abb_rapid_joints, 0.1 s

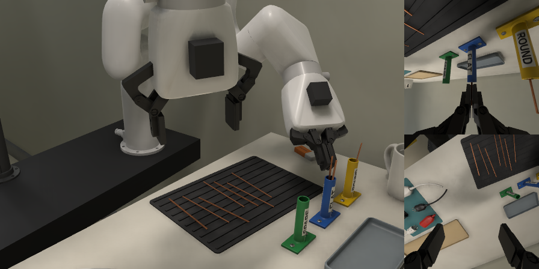R joints 11 16 24 86 -3 78 -111, 530 -25 243, -1 7 -100, 56 83 5, 89. L joints -23 8 27 130 87 27 63, 609 241 115, 57 -53 -63, 69 73 0, 2. Camera 825 -405 445, -55 73 -41, 80 60 0
T_ROB_R: MoveAbsJ [11.1,16.3,24.3,85.8,-2.8,77.6,-111.1], vmax, fine, tool0;
T_ROB_R: g_MoveTo 89.0;
T_ROB_L: MoveAbsJ [-22.6,7.5,27.0,129.5,87.4,26.8,63.0], vmax, fine, tool0;
T_ROB_L: g_MoveTo 2.0;

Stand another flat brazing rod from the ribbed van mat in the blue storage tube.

T_ROB_L: MoveAbsJ [-22.7,7.7,26.9,129.4,86.9,27.2,63.1], vmax, fine, tool0;
T_ROB_L: g_MoveTo 17.0;
